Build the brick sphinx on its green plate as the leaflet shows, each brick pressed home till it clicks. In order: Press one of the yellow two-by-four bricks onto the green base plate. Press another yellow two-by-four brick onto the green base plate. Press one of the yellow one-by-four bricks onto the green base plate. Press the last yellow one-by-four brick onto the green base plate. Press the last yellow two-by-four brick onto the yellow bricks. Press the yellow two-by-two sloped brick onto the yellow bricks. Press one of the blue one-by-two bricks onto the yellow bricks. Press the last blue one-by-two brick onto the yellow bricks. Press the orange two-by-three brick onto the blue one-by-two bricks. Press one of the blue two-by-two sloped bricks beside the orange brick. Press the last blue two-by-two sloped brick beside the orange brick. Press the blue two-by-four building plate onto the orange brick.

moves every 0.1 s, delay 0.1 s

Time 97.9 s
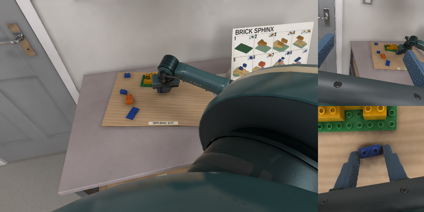C546 R505622388494589544599500514034e575581330 L410518242509508599600504491110e397588181 E456547

hold
hold
R500498500
R499488501
R496477504500502500500
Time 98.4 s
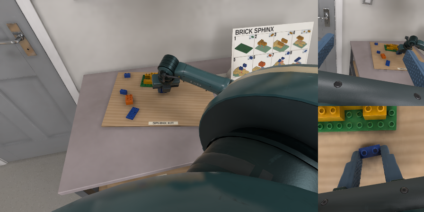C546 R505621388494589544599499514031e575581330 L410518242509508599600504491110e397588181 E456547

R487470514500506500500
R478469524500509500500
R473471529500511500500e455494524
R474475529500511500500e460484524
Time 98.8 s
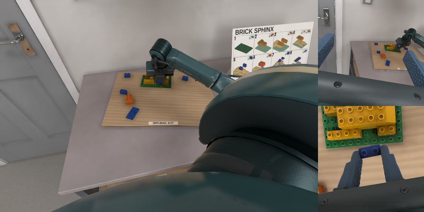C546 R499609395498590544600500504031e566580336 L410518242509508599600504491110e397588181 E456547

R481490522501508500500e473486516
R489505512501504501500e486497505
R496511504
R499507501500501500500
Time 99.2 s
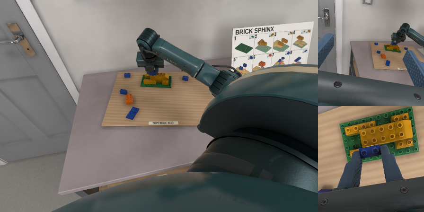C546 R492606403503589545600500494031e554576342 L410518242509508599600504491110e397588181 E456547

R500503500
R500502500500500500500
hold
hold
